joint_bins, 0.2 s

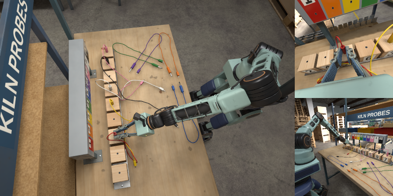R joints -47 57 -34 100 12 -20 26, 734 189 103, 84 1 -55, 1 -100 0, 16. Torso joints 383. Base. Camera 664 421 1008, -10 -40 -91, -99 16 4

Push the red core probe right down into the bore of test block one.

128 128 128 128 128 128 128 1 128 128 128 128
